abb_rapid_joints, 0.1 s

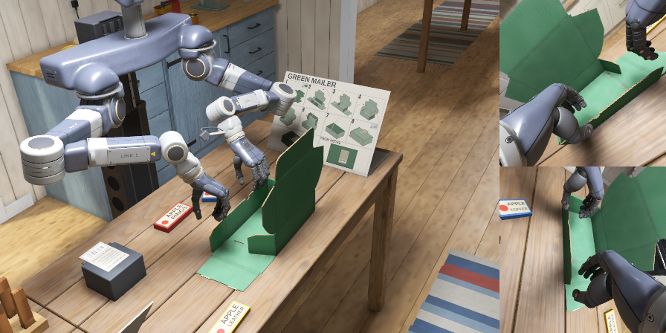R joints 64 91 -99 116 86 -56 -5, 395 -182 133, -6 -21 -98, 53 82 -21, 32, tips 15 24 125, 21 70 126, 4 71 126, -13 70 122, -27 72 109. L joints 27 62 -93 121 27 -95 82, 392 21 119, 0 -5 -100, -100 10 0, 37, tips 15 -21 124, 21 -73 125, 5 -74 125, -13 -74 121, -27 -76 109. Torso joints 536. Base. Camera 1187 -1051 959, -51 70 -50, 82 56 -6
T_ROB_R: MoveAbsJ [63.8,91.1,-99.2,116.5,85.7,-56.0,-5.2], vmax, fine, tool0;
T_ROB_R: g_MoveTo 31.6;
T_ROB_R: Set_thumb [15.1,23.6,124.6];
T_ROB_R: Set_index [21.1,69.8,125.6];
T_ROB_R: Set_middle [4.1,70.5,125.9];
T_ROB_R: Set_ring [-12.7,70.2,121.6];
T_ROB_R: Set_little [-27.2,72.4,108.7];
T_ROB_L: MoveAbsJ [27.2,61.8,-93.2,121.1,26.7,-95.0,81.8], vmax, fine, tool0;
T_ROB_L: g_MoveTo 37.4;
T_ROB_L: Set_thumb [14.8,-20.8,123.8];
T_ROB_L: Set_index [20.6,-72.8,125.0];
T_ROB_L: Set_middle [4.5,-73.5,124.8];
T_ROB_L: Set_ring [-13.0,-73.6,121.0];
T_ROB_L: Set_little [-27.2,-75.7,109.1];
Set_torso [536.4];
Set_base [0.0,0.0,0.0];

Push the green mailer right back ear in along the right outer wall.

T_ROB_R: g_MoveTo 31.9;
T_ROB_R: Set_thumb [15.3,23.6,124.7];
T_ROB_R: Set_index [21.1,69.9,125.7];
T_ROB_R: Set_middle [4.2,70.5,125.9];
T_ROB_R: Set_ring [-12.4,70.1,121.5];
T_ROB_R: Set_little [-27.2,71.8,108.9];
T_ROB_L: MoveAbsJ [28.0,60.8,-95.0,120.5,25.1,-93.6,81.9], vmax, fine, tool0;
T_ROB_L: g_MoveTo 32.7;
T_ROB_L: Set_thumb [14.8,-23.8,123.8];
T_ROB_L: Set_index [20.6,-68.9,125.0];
T_ROB_L: Set_middle [3.5,-69.5,124.8];
T_ROB_L: Set_ring [-13.0,-69.6,122.1];
T_ROB_L: Set_little [-27.2,-70.7,109.1];
